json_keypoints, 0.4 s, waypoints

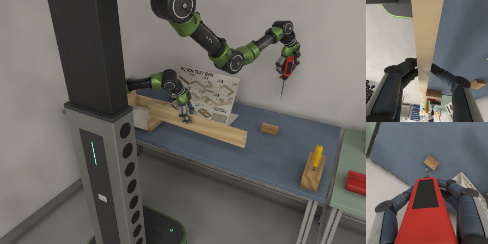R 698 -521 366, 4 4 -100, -71 71 0, 35, tips 0 -26 144, 12 26 146, -12 26 146. L 297 -172 182, -7 -34 -94, 100 0 -7, 8, tips 0 12 143, 12 -13 146, -12 -13 146. Base. Camera -816 -783 905, 75 43 -50, 50 -87 -1
{"right": {"points": [693.3, -526.0, 486.1, 716.9, -540.7, 366.1, 678.1, -501.9, 366.3], "thumb": [0.0, -26.2, 144.2], "index": [11.5, 25.6, 145.7], "middle": [-11.5, 25.9, 146.2]}, "left": {"points": [305.6, -131.8, 294.6, 311.3, -172.5, 181.0, 283.7, -172.5, 182.9], "thumb": [0.0, 11.7, 143.2], "index": [11.5, -12.7, 145.8], "middle": [-11.5, -13.3, 146.2]}, "base": [0.0, 0.0, 0.000]}

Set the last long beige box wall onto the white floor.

{"right": {"points": [694.0, -527.3, 486.0, 712.4, -536.7, 366.1, 684.2, -508.5, 366.3], "thumb": [0.0, 13.0, 125.0], "index": [11.5, -9.2, 128.8], "middle": [-11.5, -7.6, 132.7]}, "left": {"points": [306.2, -132.4, 295.3, 308.2, -173.5, 182.1, 288.2, -173.4, 183.6], "thumb": [0.0, -21.3, 122.2], "index": [11.5, 18.3, 127.8], "middle": [-11.5, 20.6, 126.2]}, "base": [-7.2, 12.3, 0.000]}
